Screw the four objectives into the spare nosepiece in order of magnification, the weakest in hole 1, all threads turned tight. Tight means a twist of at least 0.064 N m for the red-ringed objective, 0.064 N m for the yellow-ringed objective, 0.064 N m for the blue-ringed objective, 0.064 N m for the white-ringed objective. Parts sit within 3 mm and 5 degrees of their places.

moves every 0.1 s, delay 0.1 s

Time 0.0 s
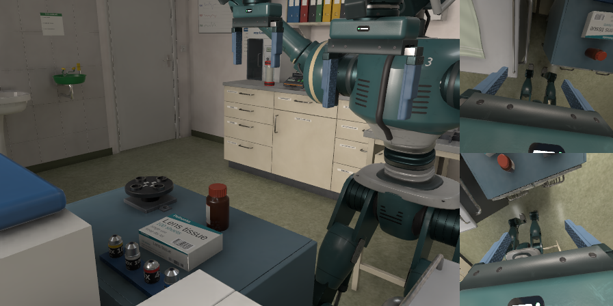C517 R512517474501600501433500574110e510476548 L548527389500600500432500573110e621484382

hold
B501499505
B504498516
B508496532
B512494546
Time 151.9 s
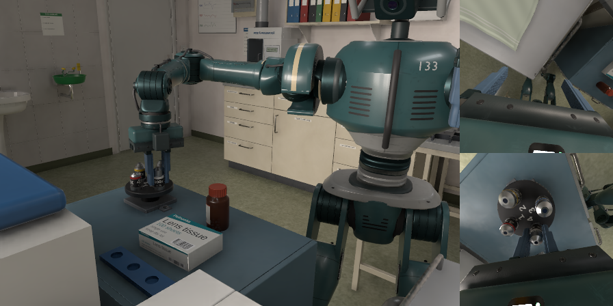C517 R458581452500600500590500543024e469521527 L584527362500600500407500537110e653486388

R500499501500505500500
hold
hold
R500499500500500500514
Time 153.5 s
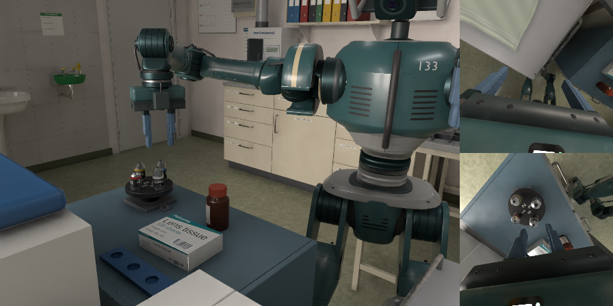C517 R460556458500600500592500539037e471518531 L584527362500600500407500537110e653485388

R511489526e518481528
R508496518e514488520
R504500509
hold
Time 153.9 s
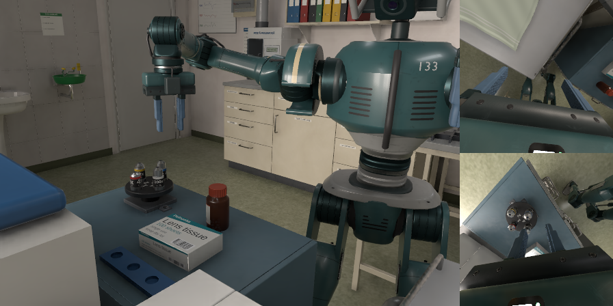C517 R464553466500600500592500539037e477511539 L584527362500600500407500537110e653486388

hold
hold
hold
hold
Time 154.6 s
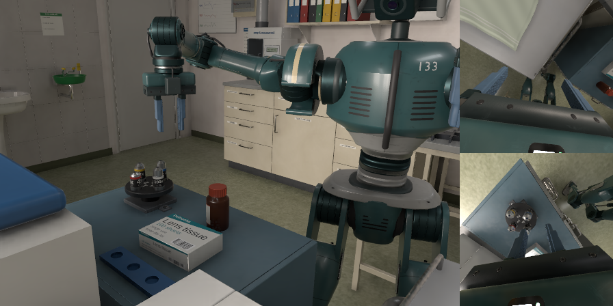C517 R464553466500600500592500539037e477512539 L584527362500600500407500537110e653486388

done
